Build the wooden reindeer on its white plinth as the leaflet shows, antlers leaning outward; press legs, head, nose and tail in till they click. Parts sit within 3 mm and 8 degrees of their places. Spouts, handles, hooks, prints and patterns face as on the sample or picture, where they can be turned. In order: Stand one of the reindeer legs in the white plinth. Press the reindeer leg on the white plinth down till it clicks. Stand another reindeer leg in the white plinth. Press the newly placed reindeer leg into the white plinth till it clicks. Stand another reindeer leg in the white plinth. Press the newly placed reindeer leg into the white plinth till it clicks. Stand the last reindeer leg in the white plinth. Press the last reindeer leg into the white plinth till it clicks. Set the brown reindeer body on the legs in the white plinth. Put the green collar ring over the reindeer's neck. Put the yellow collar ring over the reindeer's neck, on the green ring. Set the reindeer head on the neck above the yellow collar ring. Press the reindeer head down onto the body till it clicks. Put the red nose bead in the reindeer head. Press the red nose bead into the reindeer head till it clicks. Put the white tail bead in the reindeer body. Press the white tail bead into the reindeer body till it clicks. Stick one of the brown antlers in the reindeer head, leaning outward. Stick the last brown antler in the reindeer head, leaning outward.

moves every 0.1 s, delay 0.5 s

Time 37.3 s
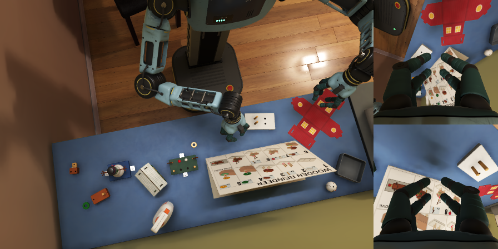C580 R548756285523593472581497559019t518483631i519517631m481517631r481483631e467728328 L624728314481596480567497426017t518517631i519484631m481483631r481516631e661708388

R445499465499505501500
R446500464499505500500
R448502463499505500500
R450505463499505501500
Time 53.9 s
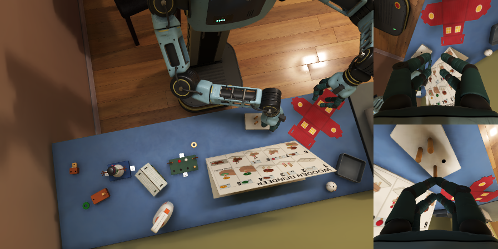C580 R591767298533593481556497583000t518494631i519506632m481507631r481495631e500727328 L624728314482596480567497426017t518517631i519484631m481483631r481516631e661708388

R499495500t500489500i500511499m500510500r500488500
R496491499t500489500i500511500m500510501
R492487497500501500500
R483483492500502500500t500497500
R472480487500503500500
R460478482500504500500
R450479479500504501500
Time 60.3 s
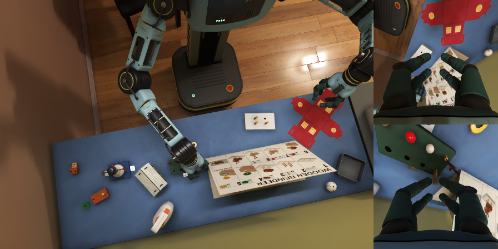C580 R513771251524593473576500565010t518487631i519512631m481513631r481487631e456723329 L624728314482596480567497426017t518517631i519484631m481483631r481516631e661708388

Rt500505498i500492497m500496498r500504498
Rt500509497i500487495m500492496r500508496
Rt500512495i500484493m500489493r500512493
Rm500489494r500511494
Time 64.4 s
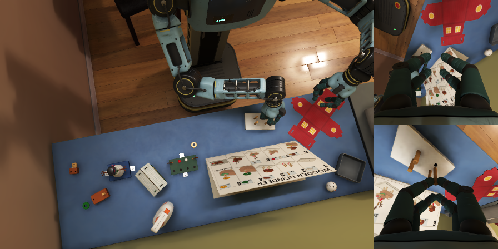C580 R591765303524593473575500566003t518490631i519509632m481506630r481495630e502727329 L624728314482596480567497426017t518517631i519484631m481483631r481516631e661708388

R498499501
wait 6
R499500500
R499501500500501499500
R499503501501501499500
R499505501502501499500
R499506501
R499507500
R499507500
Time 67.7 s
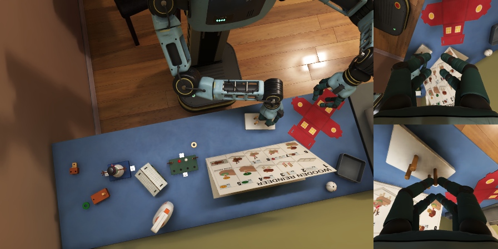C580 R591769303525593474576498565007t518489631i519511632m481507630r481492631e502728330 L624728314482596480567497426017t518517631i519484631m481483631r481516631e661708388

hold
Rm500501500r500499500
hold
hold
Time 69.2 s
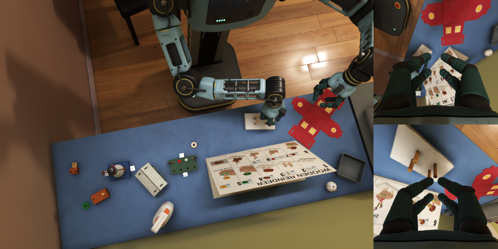C580 R591764303525593474576498565005t519490631i519510632m481511631r481489631e502727329 L624728314482596480567497426017t518517631i519484631m481483631r481516631e661708388

R498508501t500507497i500488495m500490496r500509496
R499509500i500489495m500491496
R499510500
R499509500
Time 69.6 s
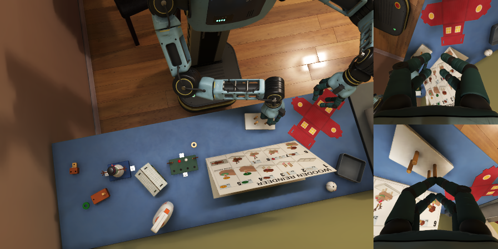C580 R591765303526593474576497565000t519494632i519507632m481507632r481493632e502727329 L624728314482596480567497426017t518517631i519484631m481483631r481516631e661708388

hold
R499505500
R499503499
R500500499
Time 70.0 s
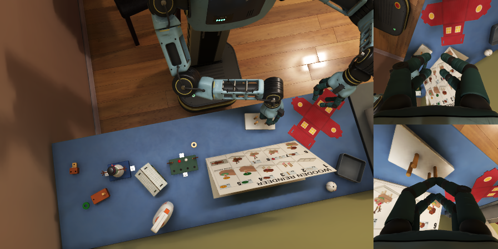C580 R590767303526593474576497565000t518495631i519507632m481506631r481494631e502728330 L624728314482596480567497426017t518517631i519484631m481483631r481516631e661708388

R500499500500500500500
R499498500
R499499501
hold
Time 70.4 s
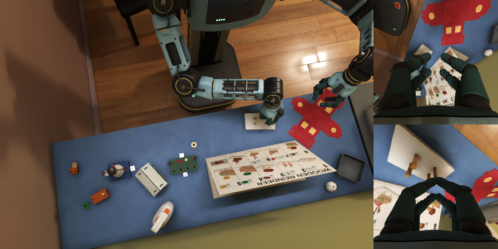C580 R590767304526593474576497565000t518495631i519507632m481506631r481494631e502728330 L624728314482596480567497426017t518517631i519484631m481483631r481516631e661708388

hold
R499499501t500505498i500491496m500493497r500507497
Rt500499499i500498498m500500499r500501499
R499498500t500492500i500506499m500507500r500493500
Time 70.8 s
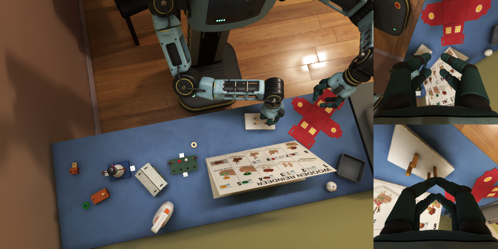C580 R591767303525593474576497565000t518495631i519507632m481506631r481494631e502728330 L624728314482596480567497426017t518517631i519484631m481483631r481516631e661708388

R499497500t500490500i500509500m500510500r500491500
R499494500i500508500m500508500
R499492501
R499490501
R499490501
R499491501
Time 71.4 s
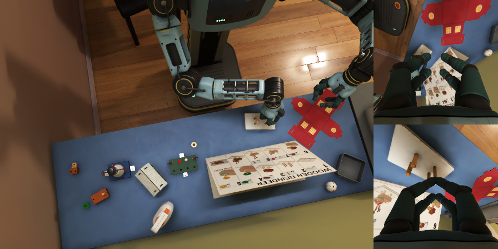C580 R591767303526593474576497565000t518493631i519507631m481507631r481492631e502728330 L624728314482596480567497426017t518517631i519484631m481483631r481516631e661708388

R499493501
hold
hold
hold
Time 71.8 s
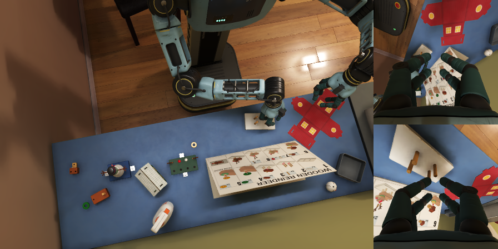C580 R591765303526593474576497565014t518485631i519515631m481515631r481485631e502727329 L624728314482596480567497426017t518517631i519484631m481483631r481516631e661708388

hold
hold
hold
hold
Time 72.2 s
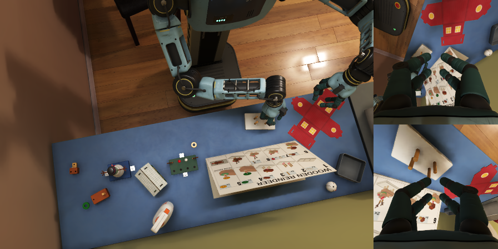C580 R591762303526593474576497565015t518484631i519515631m481515631r481485631e502726329 L624728314482596480567497426017t518517631i519484631m481483631r481516631e661708388

R493498499500501500500t500488500i500512500m500512500r500488500
R486496497501502500500t500480500i500520500m500520500r500480500
R473493494501504500500
R462490491502506500500
R450488488503508500500
R442486485503510501500
R437485484503511501500
R435485484503511501500m500501500
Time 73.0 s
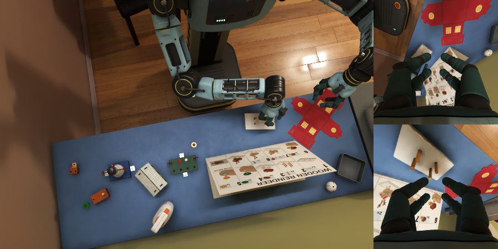C580 R589762303525593474576497565032t518475631i519523631m481523631r481476631e501727328 L624728314481596480567497426017t518517631i519484631m481483631r481516631e661708388

R435486484504511501500
R435486484504511501500
R435486484503512501500
R435486484503512501500
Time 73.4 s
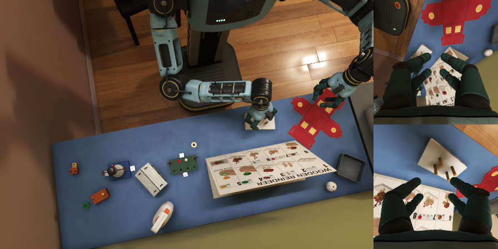C580 R574758299524594475582495558054t518465631i519535631m481535631r481465631e489728327 L624728314481596480567497426017t518517631i519484631m481483631r481516631e661708388

R434487484503512502500
R434487484503512502500
R434487483503512502500
R435487483502512501500
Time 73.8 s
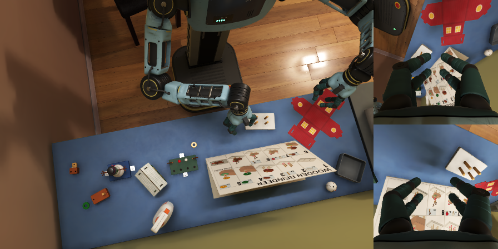C580 R549752293520595476589493545054t518465631i519535631m481535631r481465631e468728328 L624728314481596480567497426017t518517631i519484631m481483631r481516631e661708388

R435488483502512501500
R436489484502512501500
R441489485502511501500
R448491487502509501500
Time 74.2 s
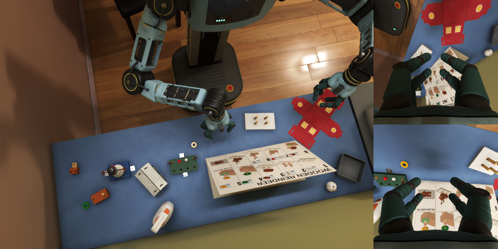C580 R527748288515596477595493532054t518465631i519535631m481535631r481465631e453724332 L624728314481596480567497426017t518517631i519484631m481483631r481516631e661708388

R461493490501507501500
R473495494501505501500
R486497497
hold
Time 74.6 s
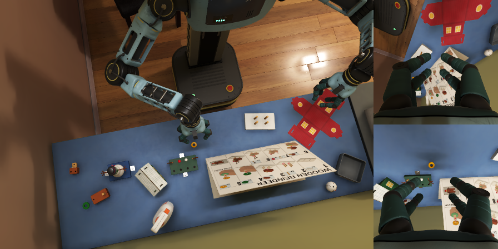C580 R504744282512597478598492518054t518465631i519535631m481535631r481465631e440719337 L624728314481596480567497426017t518517631i519484631m481483631r481516631e661708388

hold
hold
hold
hold
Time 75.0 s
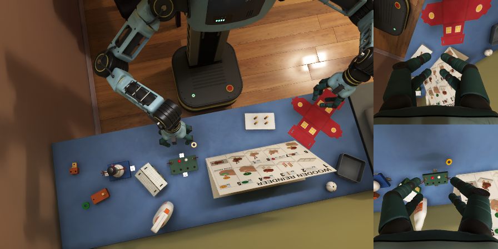C580 R492742279510597478599493510054t518465631i519535631m481535631r481465631e436716340 L624728314482596480567497426017t518517631i519484631m481483631r481516631e661708388

hold
hold
hold
hold
R500500501
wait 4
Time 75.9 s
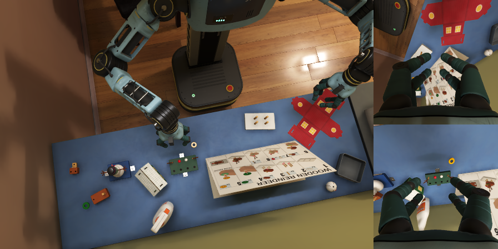C580 R491742278509597479599493509054t518465631i519535631m481535631r481465631e435715340 L624728314482596480567497426017t518517631i519484631m481483631r481516631e661708388

hold
B503498500
B510491499
B520481498
R498502498500500500500 B531471498
B539464497
B544460496
R499500500 B545458496
